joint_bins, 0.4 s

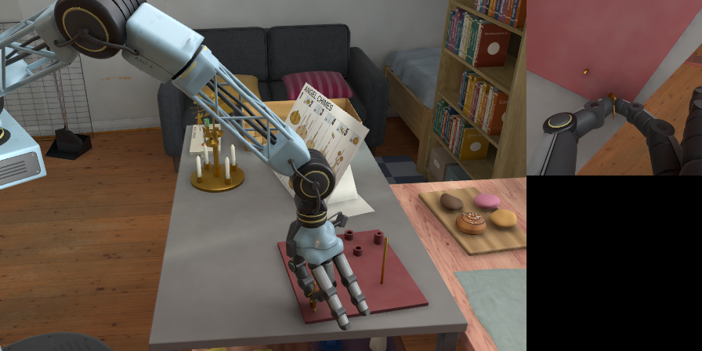R joints 66 61 21 81 -32 41 58, 529 -643 54, 0 -6 -100, 1 -100 6, 0, tips 0 -13 175, 30 114 166, 0 8 178, -30 118 163. Torso joints 588. Camera -62 -1254 798, 53 70 -48, 79 -61 -2

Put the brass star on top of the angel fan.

128 126 128 129 129 129 127 0 128 128 128 128 122 131 128 128 128 128 119 133 128
